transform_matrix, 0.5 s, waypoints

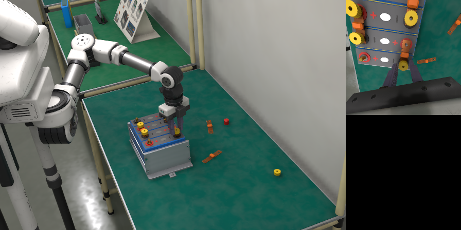R 624 162 156, -1 -1 -100, 77 64 -1, 30. Base. Camera 643 -1204 1160, -2 82 -57, 100 -4 -8
matrix: -0.637 0.771 -0.009 0.624 0.771 0.637 -0.008 0.162 -0.001 -0.012 -1.000 0.156; gripper: 0.030
base: 0.000 0.000 0.000

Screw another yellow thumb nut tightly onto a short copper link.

matrix: -0.648 0.761 -0.012 0.624 0.762 0.648 -0.008 0.162 0.001 -0.015 -1.000 0.156; gripper: 0.013
